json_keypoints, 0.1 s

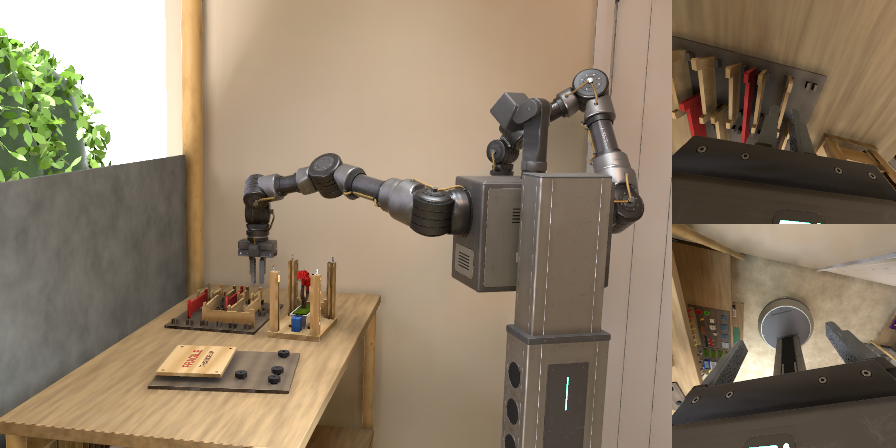R 380 -70 289, 0 0 -100, 0 -100 0, 110. L 557 631 95, -1 0 -100, -40 -92 0, 16. Base. Camera -1728 924 618, 96 -23 -15, -22 -97 2
{"right": {"points": [379.8, -69.6, 409.0, 379.7, -4.6, 289.1, 379.7, -134.6, 289.0]}, "left": {"points": [558.0, 630.7, 215.0, 550.2, 614.6, 95.0, 564.4, 647.3, 95.0]}, "base": [0.0, 0.0, 0.000]}

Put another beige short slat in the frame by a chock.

{"right": {"points": [379.9, -69.2, 408.9, 379.8, -4.2, 289.0, 379.8, -134.2, 288.9]}, "left": {"points": [557.3, 630.9, 211.6, 550.0, 614.5, 91.6, 564.3, 647.2, 91.6]}}
